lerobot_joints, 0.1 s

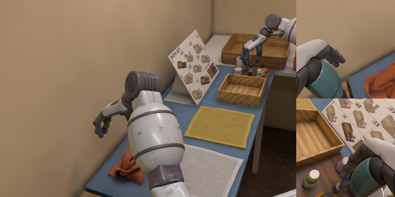R joints -16 77 64 81 108 -76 -50, 532 -798 900, 0 0 -100, 88 47 0, 9, tips 22 43 153, 30 70 154, 5 74 154. L joints 109 39 -48 100 52 -98 44, 837 185 1034, 0 0 -100, -100 0 0, 119, tips 22 14 152, 30 -130 154, 6 -130 154. Torso joints 300. Camera 343 943 1693, 38 -77 -50, -91 -40 -8
{"right_j1.pos": -15.9, "right_j2.pos": 77.1, "right_j3.pos": 64.0, "right_j4.pos": 81.3, "right_j5.pos": 107.8, "right_j6.pos": -76.2, "right_j7.pos": -49.6, "right_grip.pos": 8, "right_thumb_x.pos": 21.6, "right_thumb_y.pos": 42.5, "right_thumb_z.pos": 153.1, "right_index_x.pos": 30.0, "right_index_y.pos": 70.4, "right_index_z.pos": 154.2, "right_middle_x.pos": 5.4, "right_middle_y.pos": 74.0, "right_middle_z.pos": 154.4, "left_j1.pos": 108.9, "left_j2.pos": 38.7, "left_j3.pos": -47.8, "left_j4.pos": 100.5, "left_j5.pos": 52.0, "left_j6.pos": -98.3, "left_j7.pos": 43.6, "left_grip.pos": 100, "left_thumb_x.pos": 21.5, "left_thumb_y.pos": 13.6, "left_thumb_z.pos": 151.9, "left_index_x.pos": 29.9, "left_index_y.pos": -129.6, "left_index_z.pos": 153.6, "left_middle_x.pos": 5.8, "left_middle_y.pos": -130.1, "left_middle_z.pos": 154.5, "t1.pos": 299.7}

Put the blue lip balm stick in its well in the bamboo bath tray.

{"right_j1.pos": -15.9, "right_j2.pos": 77.0, "right_j3.pos": 63.4, "right_j4.pos": 81.0, "right_j5.pos": 108.0, "right_j6.pos": -75.7, "right_j7.pos": -50.1, "right_grip.pos": 0, "right_thumb_x.pos": 21.7, "right_thumb_y.pos": 46.8, "right_thumb_z.pos": 151.6, "right_index_x.pos": 29.8, "right_index_y.pos": 68.0, "right_index_z.pos": 153.4, "right_middle_x.pos": 5.6, "right_middle_y.pos": 71.6, "right_middle_z.pos": 153.4, "left_j1.pos": 108.9, "left_j2.pos": 38.7, "left_j3.pos": -47.8, "left_j4.pos": 100.5, "left_j5.pos": 52.0, "left_j6.pos": -98.3, "left_j7.pos": 43.6, "left_grip.pos": 100, "left_thumb_x.pos": 21.5, "left_thumb_y.pos": 13.6, "left_thumb_z.pos": 151.9, "left_index_x.pos": 29.9, "left_index_y.pos": -129.6, "left_index_z.pos": 153.6, "left_middle_x.pos": 5.8, "left_middle_y.pos": -130.1, "left_middle_z.pos": 154.5, "t1.pos": 299.7}
